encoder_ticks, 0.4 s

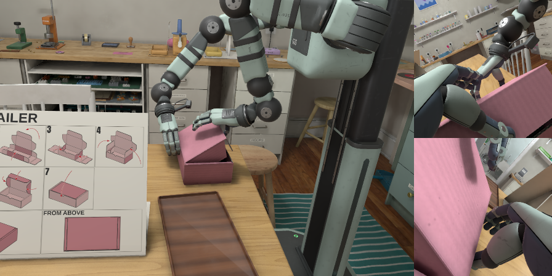R joints 82 2 17 51 -44 -37 -65, 481 14 785, -22 24 -95, 0 97 24, 53, tips 11 6 104, 17 72 105, 3 72 105, -11 72 102. L joints 105 -22 11 131 7 92 33, 378 27 864, 31 -51 -80, -94 -1 -35, 81, tips 15 11 102, 18 -89 104, 3 -90 106, -11 -90 102. Torso joints 765. Base. Camera 514 985 1271, -12 -90 -41, -99 10 6
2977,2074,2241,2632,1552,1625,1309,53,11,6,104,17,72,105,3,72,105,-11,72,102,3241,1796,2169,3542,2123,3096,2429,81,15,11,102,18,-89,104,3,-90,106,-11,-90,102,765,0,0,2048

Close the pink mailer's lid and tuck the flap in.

2986,2074,2237,2647,1549,1630,1310,51,14,10,105,17,72,106,3,72,105,-11,71,102,3097,1836,2157,3468,2235,3336,2457,81,11,6,103,18,-90,104,3,-90,106,-11,-90,102,762,0,0,2048
